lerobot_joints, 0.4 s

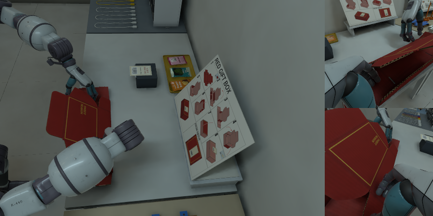R joints 70 26 -45 74 78 -99 -50, 703 -136 57, -30 -23 -93, -5 97 -22, 49, tips 22 22 153, 29 88 152, 6 94 154. L joints 43 58 -42 117 60 -51 38, 566 182 35, -22 -38 -90, -96 27 12, 76, tips 22 -9 153, 30 -106 154, 6 -105 155. Torso joints 491. Base. Camera 799 -627 953, 14 62 -77, 99 -13 8
{"right_j1.pos": 70.4, "right_j2.pos": 25.8, "right_j3.pos": -45.4, "right_j4.pos": 74.1, "right_j5.pos": 77.6, "right_j6.pos": -99.3, "right_j7.pos": -50.3, "right_grip.pos": 41, "right_thumb_x.pos": 21.6, "right_thumb_y.pos": 21.5, "right_thumb_z.pos": 153.0, "right_index_x.pos": 29.4, "right_index_y.pos": 87.8, "right_index_z.pos": 152.4, "right_middle_x.pos": 5.8, "right_middle_y.pos": 94.4, "right_middle_z.pos": 154.4, "left_j1.pos": 42.5, "left_j2.pos": 58.5, "left_j3.pos": -42.4, "left_j4.pos": 117.3, "left_j5.pos": 60.0, "left_j6.pos": -51.2, "left_j7.pos": 37.5, "left_grip.pos": 64, "left_thumb_x.pos": 21.7, "left_thumb_y.pos": -9.1, "left_thumb_z.pos": 153.1, "left_index_x.pos": 29.7, "left_index_y.pos": -106.2, "left_index_z.pos": 154.2, "left_middle_x.pos": 5.9, "left_middle_y.pos": -105.0, "left_middle_z.pos": 154.7, "t1.pos": 491.4, "forward.pos": 0.0, "left.pos": 0.0, "turn_left.pos": 0.0}

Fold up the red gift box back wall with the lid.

{"right_j1.pos": 70.4, "right_j2.pos": 25.9, "right_j3.pos": -46.3, "right_j4.pos": 74.1, "right_j5.pos": 76.3, "right_j6.pos": -99.1, "right_j7.pos": -50.1, "right_grip.pos": 48, "right_thumb_x.pos": 21.6, "right_thumb_y.pos": 21.3, "right_thumb_z.pos": 152.7, "right_index_x.pos": 30.3, "right_index_y.pos": 103.7, "right_index_z.pos": 156.0, "right_middle_x.pos": 5.9, "right_middle_y.pos": 94.2, "right_middle_z.pos": 154.0, "left_j1.pos": 43.6, "left_j2.pos": 57.5, "left_j3.pos": -43.2, "left_j4.pos": 115.5, "left_j5.pos": 61.6, "left_j6.pos": -53.0, "left_j7.pos": 36.6, "left_grip.pos": 74, "left_thumb_x.pos": 21.8, "left_thumb_y.pos": -9.0, "left_thumb_z.pos": 153.1, "left_index_x.pos": 29.7, "left_index_y.pos": -106.3, "left_index_z.pos": 154.2, "left_middle_x.pos": 0.9, "left_middle_y.pos": -128.6, "left_middle_z.pos": 155.7, "t1.pos": 489.3, "forward.pos": 0.0, "left.pos": -0.1, "turn_left.pos": 0.0}
